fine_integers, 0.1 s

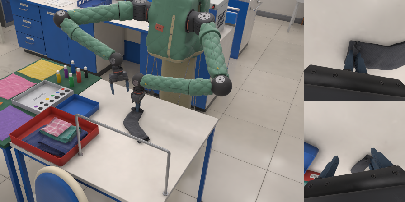R 552 -105 96, 17 24 -96, -82 57 0, 91. L 580 46 24, 5 1 -100, 98 17 5, 8. Base. Camera 2056 918 1242, -74 -39 -56, -49 87 4
55186,-10483,9565,-13240,25470,2022,9081,58014,4566,2366,20001,23770,640,760,0,0,0

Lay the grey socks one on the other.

55181,-10485,9567,-13240,25471,2029,9081,58034,4521,2642,20178,23771,378,689,0,2,2
